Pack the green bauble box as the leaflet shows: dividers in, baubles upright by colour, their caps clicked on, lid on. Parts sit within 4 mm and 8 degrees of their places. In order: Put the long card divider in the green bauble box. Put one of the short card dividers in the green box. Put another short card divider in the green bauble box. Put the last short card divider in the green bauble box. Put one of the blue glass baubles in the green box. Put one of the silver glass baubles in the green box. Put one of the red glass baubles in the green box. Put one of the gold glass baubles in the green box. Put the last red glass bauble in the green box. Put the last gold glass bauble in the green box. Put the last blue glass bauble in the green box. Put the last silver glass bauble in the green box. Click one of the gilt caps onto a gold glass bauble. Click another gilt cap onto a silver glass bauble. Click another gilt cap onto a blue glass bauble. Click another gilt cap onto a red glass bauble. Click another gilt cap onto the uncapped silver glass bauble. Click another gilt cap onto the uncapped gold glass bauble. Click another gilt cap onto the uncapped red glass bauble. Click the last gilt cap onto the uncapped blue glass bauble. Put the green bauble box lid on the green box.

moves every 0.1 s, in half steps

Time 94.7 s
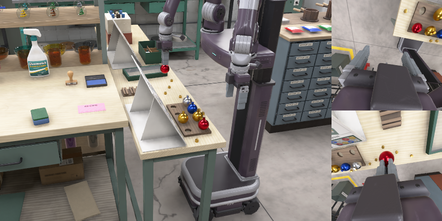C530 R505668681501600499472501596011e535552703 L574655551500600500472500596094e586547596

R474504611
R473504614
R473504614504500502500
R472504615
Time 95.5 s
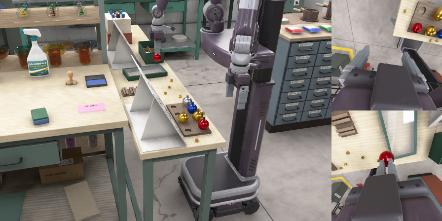C530 R494670728501600499472501596011e528551728 L574655551500600500472500596094e586547596

R473504614
R473504614
R472504613
R472504613
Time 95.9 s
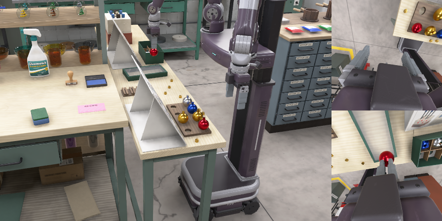C530 R488671751501600499472501596011e524555741 L574654551500600500472500596094e586547596

R475504613
R473502614
R472504613
R472504613
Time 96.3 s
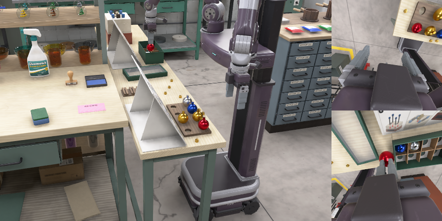C530 R483672775501600499472501596011e521560754 L574654551500600500472500596094e586547596

R473504614
R475504613
R474504611
R474502606
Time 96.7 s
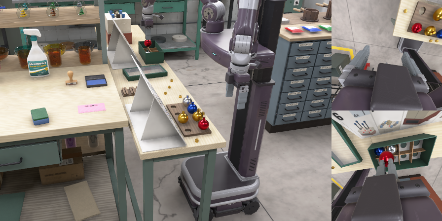C530 R477673798501600499472501596011e519569767 L574654551500600500472500596094e586547596

R480502591
R484502571
R489502546
R495500522
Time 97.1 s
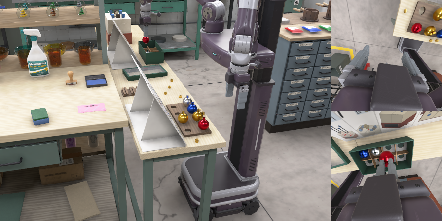C530 R474673814501600499472501596011e517578775 L574654551500600500472500596094e586547596

R499498511
hold
hold
R502498499
hold
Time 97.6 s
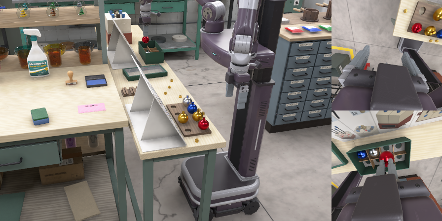C530 R473673815500600500472500596011e517579775 L574654551500600500472500596094e586547596

hold
R503498497
hold
hold
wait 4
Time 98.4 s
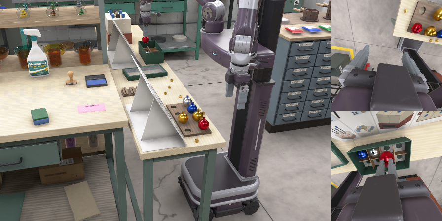C530 R473673815500600500472500596011e517579775 L574654551500600500472500596094e586547596

R503518500
R501540502
R501558502
R501568502
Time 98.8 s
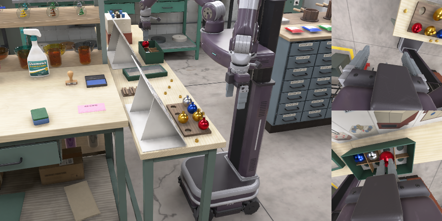C530 R473683815501600500472500596011e516584777 L574654551500600500472500596094e586547596

R501570502
R500562500
R502540499
R502522499
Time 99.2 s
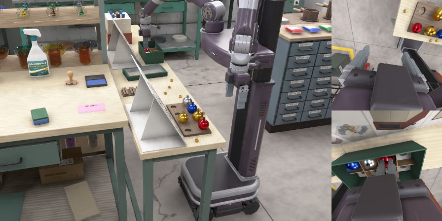C530 R473695815501600500472500596011e514594778 L574654551500600500472500596094e586547596

hold
hold
hold
R503500500500500500511
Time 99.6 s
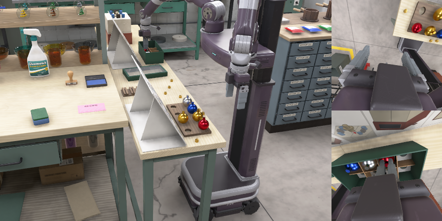C530 R473695815500600500472500596011e514595778 L574654551500600500472500596094e586547596

hold
hold
hold
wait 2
R500476500
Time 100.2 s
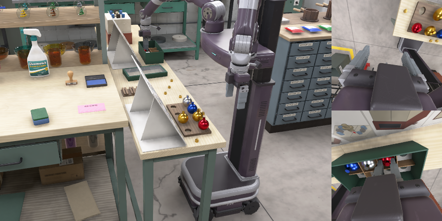C530 R473696815500600500472500596022e514595778 L574654551500600500472500596094e586547596

R502454499
R502446499
R503450500
R503464500
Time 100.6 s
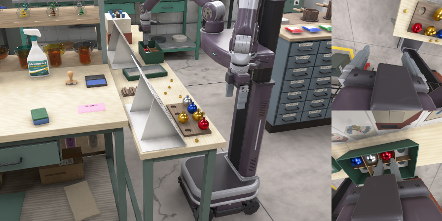C530 R473686815500600500472500596022e515587777 L574654551500600500472500596094e586547596

R502478499
R502490499
hold
hold
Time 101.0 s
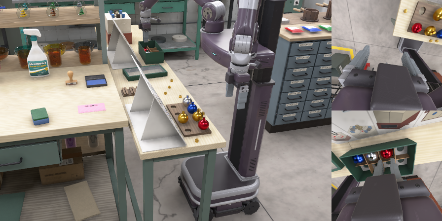C530 R473683815500600500472500596022e515585777 L574654551500600500472500596094e586547596

hold
B500504500
B500515500
B499531500
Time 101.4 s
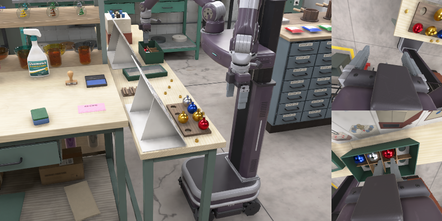C530 R474684812501600499472501596022e516585774 L575654548500600499472501596094e587547593

B499545499
B499552499
B499554499
B499549500
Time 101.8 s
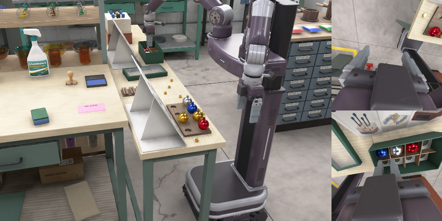C530 R482682789500600501472500596022e522585754 L582655525500600500472500596094e593547573

B500539500
B500523500
L498494510
hold
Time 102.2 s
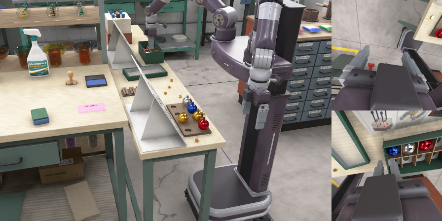C530 R484683782500600500472500596022e526586744 L584655517500600500472500596094e596546563

hold
hold
hold
hold
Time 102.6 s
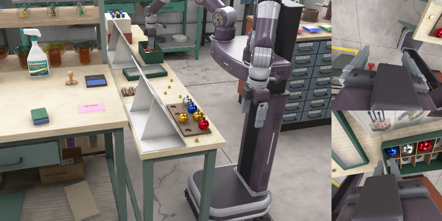C530 R484683782500600500472500596022e526585744 L584654518500600500472500596094e596547563

hold
hold
R504478492500500500508
R508458478
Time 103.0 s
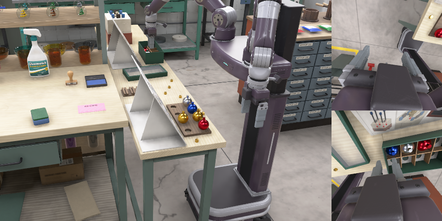C530 R484680781500600500472500596030e526584743 L584654518500600500472501596094e596547563

R516464442
R525484408
R529496392
R531502388
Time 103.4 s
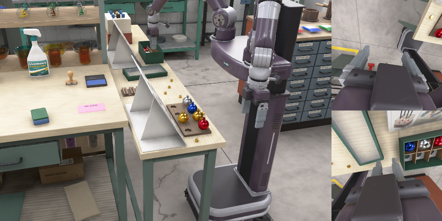C530 R488677762500600501472499596030e528572734 L584654518500600500472500596094e596547563

R529506389
R529508389
R529506389
R529506389
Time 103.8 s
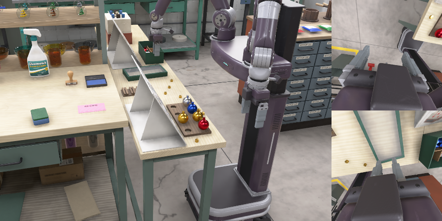C530 R494679738500600501472499596030e529564721 L584654518500600500472500596094e596546563

R529506389
R531508388
R531508388
R529506389
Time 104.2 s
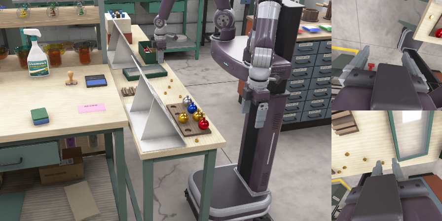C530 R499680714500600502472499596030e530560708 L584654518500600500472500596094e596546563

R529506389
R530508390
R529506389
R529506389
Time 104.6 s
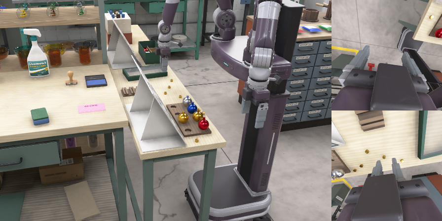C530 R505682690500600502472498596030e531559693 L584654518500600500472500596094e596546563

R529506389
R529508389494500500500
R529508389
R529506389
